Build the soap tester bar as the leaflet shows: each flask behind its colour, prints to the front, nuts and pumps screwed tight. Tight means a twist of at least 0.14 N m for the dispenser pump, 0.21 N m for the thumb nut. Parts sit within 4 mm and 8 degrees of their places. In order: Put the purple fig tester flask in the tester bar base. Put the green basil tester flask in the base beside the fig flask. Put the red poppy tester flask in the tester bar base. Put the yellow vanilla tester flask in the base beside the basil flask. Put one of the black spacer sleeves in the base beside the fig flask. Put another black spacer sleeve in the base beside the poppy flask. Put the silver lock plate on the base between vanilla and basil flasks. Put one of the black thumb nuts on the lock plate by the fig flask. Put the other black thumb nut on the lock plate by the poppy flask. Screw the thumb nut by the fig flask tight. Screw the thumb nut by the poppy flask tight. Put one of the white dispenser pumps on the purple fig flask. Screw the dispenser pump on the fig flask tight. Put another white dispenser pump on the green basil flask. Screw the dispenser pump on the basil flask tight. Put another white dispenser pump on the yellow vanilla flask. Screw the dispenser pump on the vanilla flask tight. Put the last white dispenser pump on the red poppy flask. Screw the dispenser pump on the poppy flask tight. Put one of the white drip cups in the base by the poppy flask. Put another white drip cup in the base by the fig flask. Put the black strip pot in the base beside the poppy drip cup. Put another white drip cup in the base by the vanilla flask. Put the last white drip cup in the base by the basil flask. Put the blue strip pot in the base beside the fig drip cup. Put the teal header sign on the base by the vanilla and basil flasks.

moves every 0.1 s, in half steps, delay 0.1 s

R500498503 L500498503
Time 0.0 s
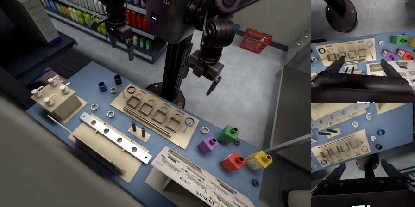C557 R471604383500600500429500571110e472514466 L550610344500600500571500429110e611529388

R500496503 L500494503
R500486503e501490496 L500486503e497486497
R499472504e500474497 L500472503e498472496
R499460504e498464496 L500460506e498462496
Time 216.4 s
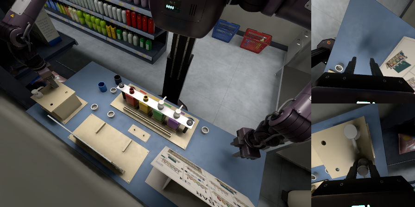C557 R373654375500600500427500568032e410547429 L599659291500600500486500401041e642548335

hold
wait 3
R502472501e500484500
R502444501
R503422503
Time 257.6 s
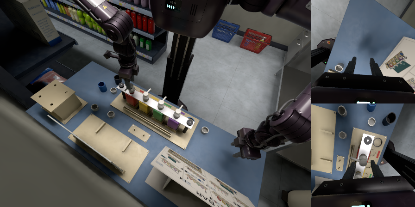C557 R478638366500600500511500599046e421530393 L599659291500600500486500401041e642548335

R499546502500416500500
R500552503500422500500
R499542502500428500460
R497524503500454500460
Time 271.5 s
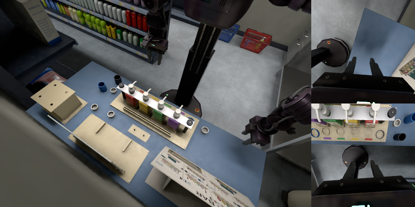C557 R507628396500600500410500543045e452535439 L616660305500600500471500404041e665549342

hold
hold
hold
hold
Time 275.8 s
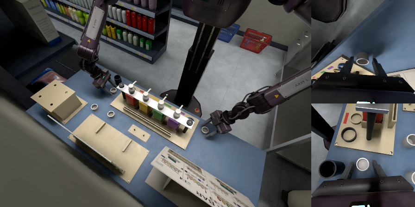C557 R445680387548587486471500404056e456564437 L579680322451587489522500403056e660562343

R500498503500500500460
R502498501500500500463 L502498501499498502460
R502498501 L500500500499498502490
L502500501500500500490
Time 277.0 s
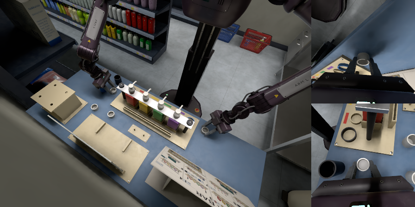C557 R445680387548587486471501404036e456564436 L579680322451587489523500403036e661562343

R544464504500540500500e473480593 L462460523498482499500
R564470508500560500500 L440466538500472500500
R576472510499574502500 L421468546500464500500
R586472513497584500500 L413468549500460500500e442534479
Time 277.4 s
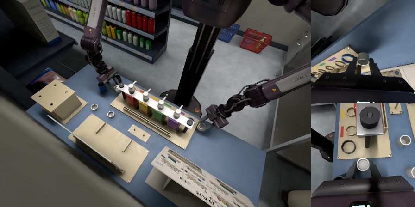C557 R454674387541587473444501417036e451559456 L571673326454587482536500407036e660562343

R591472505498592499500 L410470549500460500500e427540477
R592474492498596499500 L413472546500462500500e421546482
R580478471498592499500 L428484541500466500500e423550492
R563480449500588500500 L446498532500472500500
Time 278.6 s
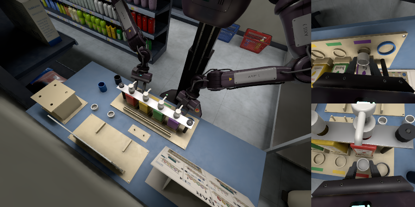C557 R486671378483587453406500535036e455571465 L543672342466587464572500431036e635579339

hold
hold
R500498503
hold
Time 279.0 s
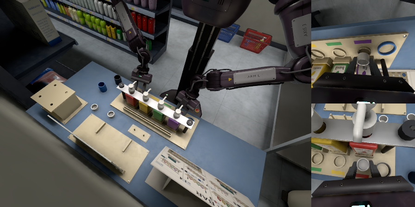C557 R486673378483587453406500535036e455572465 L543673342466587464573500432036e635579339

hold
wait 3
R503506500 L504506501
R503514497 L504514501
R504522498 L504520501
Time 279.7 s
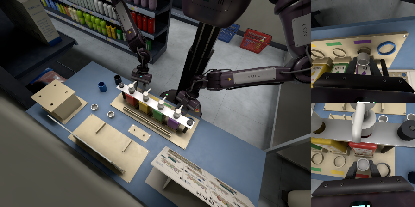C557 R486673378483587453406500535036e455572465 L543673341466587464573500432036e635580340

R503522500500500500514 L502522501500500500514
R502514501 L502514501
hold
L502500501
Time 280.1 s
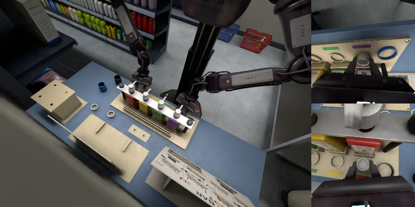C557 R486677377483587453406500535036e456574463 L543677342466587464573500432036e634581340

hold
hold
hold
hold
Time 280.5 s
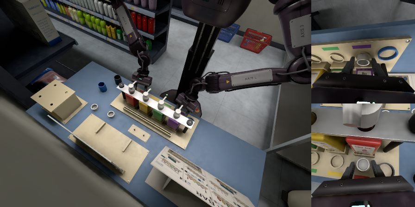C557 R486678377483587453406500535050e456575463 L543677342466587464573500432050e634581340

R502476501e493486499 L502476501e502488494
R497454503 L503454500e511480491
R487448512500502500500 L515450492
R473456525503506500504 L533456486501500498500
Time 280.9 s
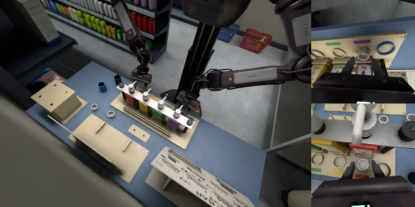C557 R485671378483587453406500535050e455571464 L543671341466587464573500432050e635579339

R445464545504518498500 L559458472505500494500
R421472564508530497508 L583460458511500491500
R409476578511538494500 L598460450515500486500e565442501
R407474581511542494511 L604458447516500485500e561436503
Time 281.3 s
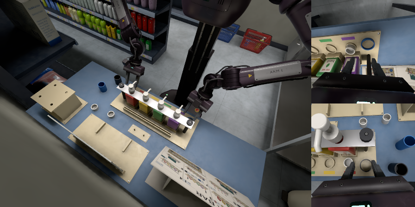C557 R471664389478589461413500550057e453564474 L558662334471590469573500431050e648571339

R412478575509540492500 L606458444516500485500
R425484565508532494500 L608458445517500483500
R445500548505520497500 L607456447517500483500
R464514530503510500500 L608456445517500483500
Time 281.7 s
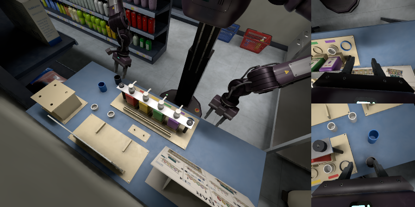C557 R453660404473592473430500571061e453555485 L581653322482596480573500431050e662558342

R484524515 L609458447516500485500
R495524506500500500500 L608458445516500485500
L603458448516500485500
R502502501 L592462455515500486500
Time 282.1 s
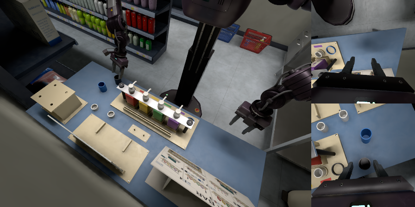C557 R450665407473593475432500573061e454555486 L604643310493599492572500431050e670549347

L571470466510498488500
L549478476507500492500
L525488490504500495500
L507496498
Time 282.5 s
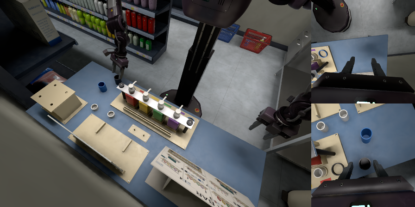C557 R450665406473593474431500573061e454555486 L618637303499600500573500431050e672547349

hold
hold
R498520506
R495540506e497514482
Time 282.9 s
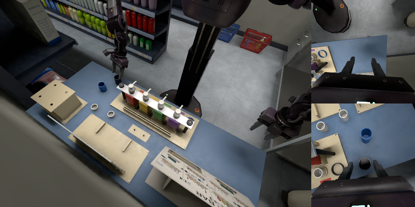C557 R450665406473593474431500573061e454555486 L618637303500600500573500432050e672547348

R496544505
R499536502500500500460
R502524504500500500460
R500506503500500500460
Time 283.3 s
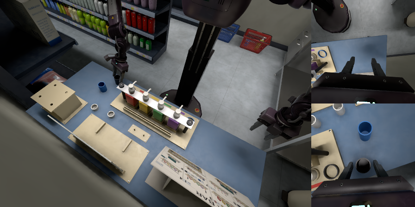C557 R449675407473593475431500573061e454558482 L618637303500600500573500431050e672546348

hold
R500498503
R502500501499500502460
R500500500499500502490
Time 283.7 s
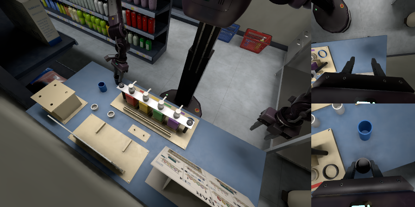C557 R449675407473593475431500573043e454559482 L618637303500600500573500431050e672546348

R500500503500500500490
R500500503500500500490
hold
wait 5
R507482498
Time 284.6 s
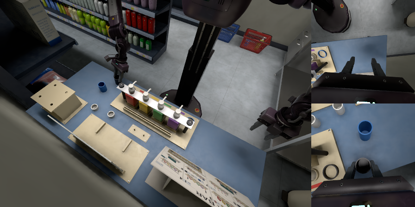C557 R449675407473593474431500573042e454559482 L618637303500600500573500431050e672546348

R518464489500498500500
R540452469500486500500
R563450449500470500500
R576452439500460500500
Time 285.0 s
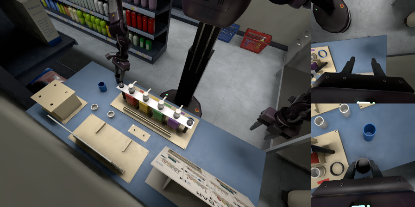C557 R453669404474593473428500570042e453557482 L618637303500600500573500431050e672546348

R576456439500458500500
R562474453500468500500e493510462
R544496467498482499500
R526514482
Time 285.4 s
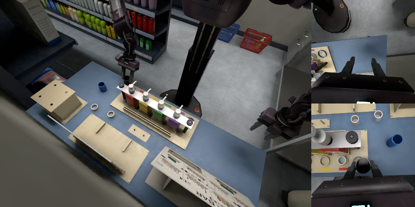C557 R469660391482593467412499547042e452559477 L619638303500600500573500431050e672547348

R512524495500498500500
R504526501
R502522501
R497512503
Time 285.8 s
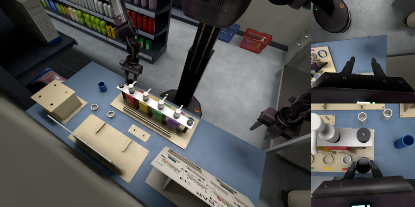C557 R473664389484593467410500544042e452562473 L618637303500600500573500431050e672547348

R500504503
hold
hold
hold
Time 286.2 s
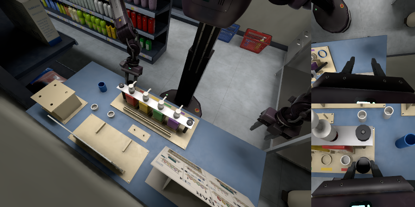C557 R472666389483593467410500544042e453563472 L618637303500600500573500431050e672547348

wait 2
R500508503
R500518503
R500524503
R500524503500500500514
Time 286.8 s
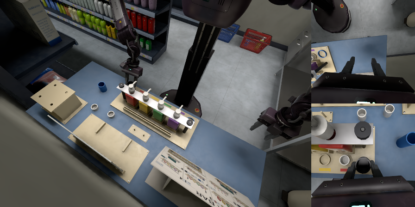C557 R472669389483593467410500544042e453564472 L618637303500600500573500431050e672547348

R499516502
hold
hold
hold
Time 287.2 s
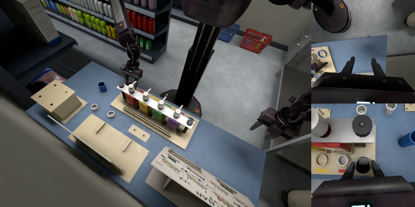C557 R472672389483593467410500544056e453566471 L618637303500600500573500431050e672547348

hold
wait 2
R500478503
R500456503
R497450500
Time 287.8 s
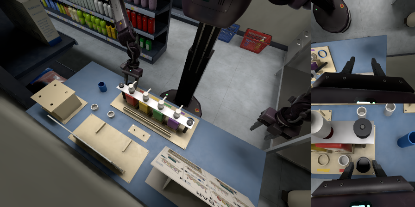C557 R472669389483593467410500544056e453565471 L618638303500600500573500431050e672547348

R490454497
R470466498
R448480502497502500500
R424494514496504502500
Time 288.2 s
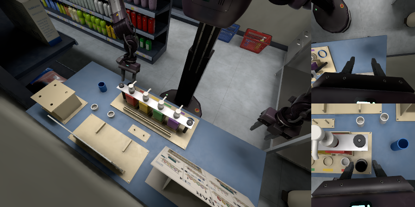C557 R468660388483593466410500544056e452561474 L619638303500600500573500432050e672547348

R406504520495504503500
R398508505492504503500e501488508
R399510476492506503500e496500480
R411512441493506505500
